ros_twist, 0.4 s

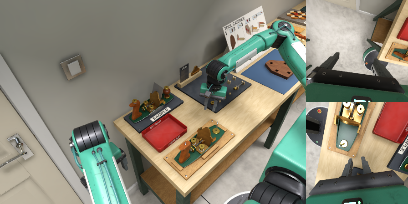R 490 -46 120, 1 9 -100, 89 45 4, 28. L 463 528 259, 0 0 -100, 0 -100 0, 110. Base. Camera 90 627 894, 56 -46 -69, -69 -72 -9

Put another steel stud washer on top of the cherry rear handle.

right_twist: {linear: {x: 0.073, y: -0.218, z: -0.026}, angular: {x: -0.10, y: -0.03, z: 0.68}}
right_gripper: {position: 0.028}
left_twist: {linear: {x: 0.000, y: 0.000, z: 0.000}, angular: {x: 0.00, y: 0.00, z: 0.00}}
left_gripper: {position: 0.110}
cmd_vel: {linear: {x: 0.000, y: 0.000}, angular: {z: 0.000}}
